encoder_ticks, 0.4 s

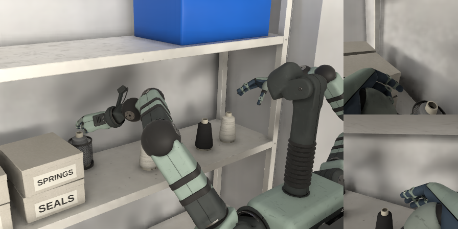R joints 149 70 92 101 68 -29 -19, 428 -235 228, 16 75 -64, 97 -1 23, 81, tips 13 -10 103, 18 89 104, 3 90 105, -11 90 102. L joints 154 23 42 83 69 6 53, 629 303 177, 81 -13 -57, -18 -98 -4, 28, tips 13 -14 105, 13 -71 105, 5 -37 57, -9 -34 51. Torso joints 771. Camera -401 748 599, 75 -57 -33, -60 -80 0
3738,2839,3098,3196,2826,1717,1837,81,13,-10,103,18,89,104,3,90,105,-11,90,102,3800,2311,2521,2989,2832,2112,2646,28,13,-14,105,13,-71,105,5,-37,57,-9,-34,51,771

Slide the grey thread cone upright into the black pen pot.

3737,2837,3097,3194,2824,1718,1837,81,13,-10,103,18,89,104,3,90,105,-11,90,102,3883,2329,2535,3042,2884,2074,2641,46,13,0,105,13,-82,105,5,-37,62,-9,-34,55,771
